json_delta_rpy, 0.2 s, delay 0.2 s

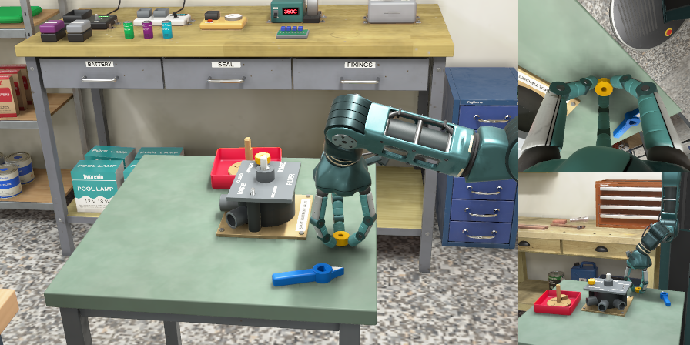R 364 24 880, 0 0 -100, -54 84 0, 24, tips 0 -20 154, 18 10 154, -18 10 154. Base. Camera -54 965 1485, 47 -77 -43, -86 -50 -4

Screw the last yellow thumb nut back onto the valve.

{"arm": {"position": {"x": 1.2, "y": 0.5, "z": 12.0}, "rotation": {"roll": 0.0, "pitch": 0.0, "yaw": 1.7}, "grip": 0.05, "thumb": {"thumb_x": 0.0, "thumb_y": 5.1, "thumb_z": -2.6}, "index": {"index_x": -5.9, "index_y": -2.7, "index_z": -3.8}, "middle": {"middle_x": 4.4, "middle_y": -2.2, "middle_z": -2.8}}}
